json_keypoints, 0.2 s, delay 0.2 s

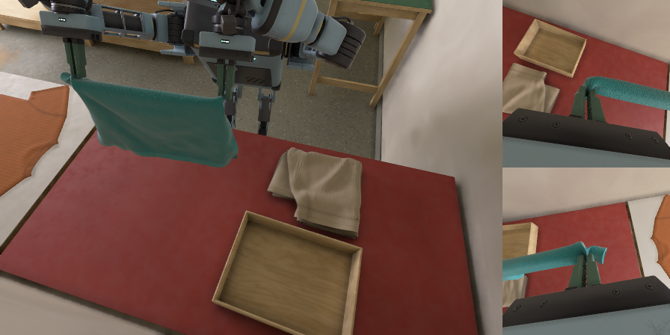R 557 -288 426, 59 0 -81, 1 -100 0, 4. L 559 71 418, 58 0 -81, 0 -100 -1, 6. Base. Camera 995 213 833, -52 -10 -85, -18 98 0
{"right": {"points": [486.7, -288.4, 523.2, 557.4, -275.8, 426.4, 557.5, -299.9, 426.3]}, "left": {"points": [489.0, 70.8, 515.4, 558.8, 58.1, 417.7, 558.9, 84.4, 417.9]}, "base": [0.0, 0.0, 0.000]}

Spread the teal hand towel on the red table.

{"right": {"points": [487.1, -286.0, 523.6, 557.8, -273.2, 426.6, 557.9, -299.1, 426.7]}, "left": {"points": [489.3, 73.1, 514.9, 559.1, 60.1, 417.3, 559.2, 86.5, 417.5]}, "base": [-25.2, -29.0, -0.094]}
